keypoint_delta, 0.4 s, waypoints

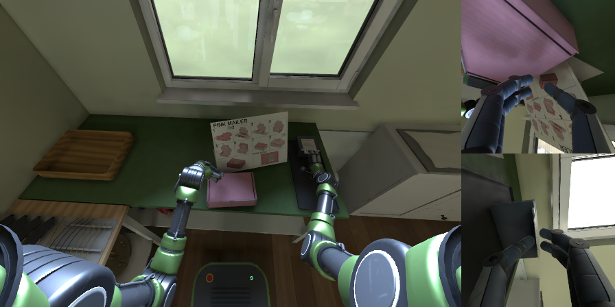R 458 773 597, 7 0 100, 0 -100 0, 8, tips 0 -14 145, 12 11 147, -12 10 147. L -64 727 443, 52 78 34, -57 3 82, 18, tips 0 18 146, 12 -17 147, -12 -17 146. Base. Head 0 52. Camera 855, 0 79 61, 100 0 0

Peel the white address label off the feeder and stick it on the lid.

R499483499501493500501508500t500506500i500494500m500494500 L493500508501500501506498494t500501500i500500500m500499500 B500500500
